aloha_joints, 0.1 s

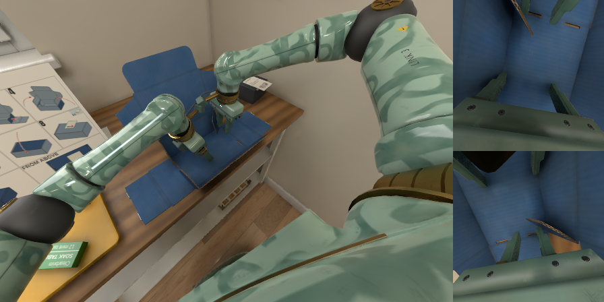R joints 121 43 -122 99 122 -75 -32, 546 -229 846, 5 8 -100, 97 22 7, 34. L joints 79 0 -72 80 93 -100 27, 511 -118 817, 7 -31 -95, -97 -23 0, 88. Torso joints 217. Base. Camera 183 -36 1242, 52 -30 -80, -49 -87 0
[1.371, -0.006, -1.262, 1.394, 1.630, -1.741, 0.476, 0.80, 2.113, 0.750, -2.131, 1.729, 2.127, -1.302, -0.556, 0.31, 0.217, 0.000, 0.000, 0.000]

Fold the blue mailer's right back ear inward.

[1.356, -0.011, -1.270, 1.372, 1.619, -1.732, 0.459, 0.80, 2.066, 0.665, -2.106, 1.641, 2.138, -1.290, -0.563, 0.31, 0.217, 0.000, 0.000, 0.000]
